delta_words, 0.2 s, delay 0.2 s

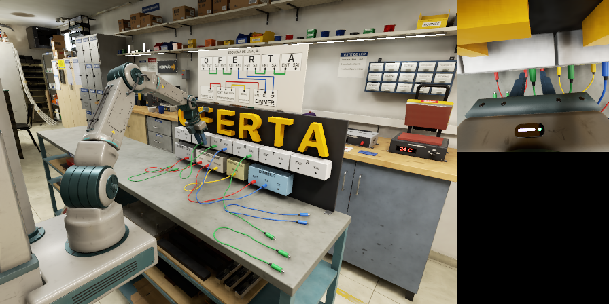R -129 333 1255, 27 91 30, 74 0 -67, 30. Base. Camera 1363, 1 29 96, 100 -2 0

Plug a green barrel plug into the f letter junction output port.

R left 36 up 21 near 10 tipaway 0 B500500500
